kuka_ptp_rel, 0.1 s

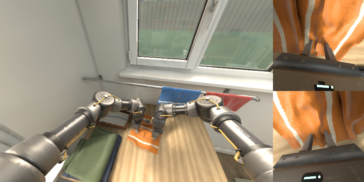R joints 75 13 -115 86 -60 -12 90, 482 -124 13, 0 0 -100, 95 -31 0, 39. L joints 76 -7 -120 59 -59 2 52, 530 13 13, 0 0 -100, -95 31 0, 40. Torso joints 797. Base. Head 3 39. Camera 134 5 744, 78 4 -63, 5 -100 0

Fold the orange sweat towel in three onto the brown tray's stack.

R: PTP_REL {A1 -0.02, A2 0.07, A3 0.01, A4 -0.01, A5 0.12, A6 -0.03, A7 -0.08}
R: GRIP(31.5)
L: PTP_REL {A1 -0.02, A2 -0.08, A3 -0.05, A4 -0.15, A5 -0.01, A6 0.08, A7 -0.10}
L: GRIP(31.8)
